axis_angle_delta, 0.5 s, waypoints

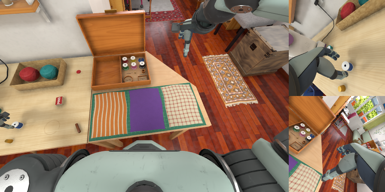R 489 -144 1067, 0 0 -100, 100 0 0, 81, tips 13 -10 103, 18 89 104, 3 90 105, -11 90 102. L 263 645 815, 0 0 -100, -61 -79 0, 49, tips 12 -8 105, 20 -70 105, 6 -71 105, -8 -34 55. Base. Head 0 62. Camera 116 2 1364, 47 0 -88, 0 -100 0

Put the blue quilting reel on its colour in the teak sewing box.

right position: 0.0 0.0 0.0; rotation: 0.69 -0.72 0.04 0.1
left position: 0.2 0.0 -3.9; rotation: 0.97 0.24 0.00 0.4; gripper: 5.0; thumb: 0.0 0.1 0.0; index: 0.0 0.0 0.0; middle: 0.0 0.0 0.0; ring: 0.0 0.0 0.0
base: 0.0 0.0 0.0
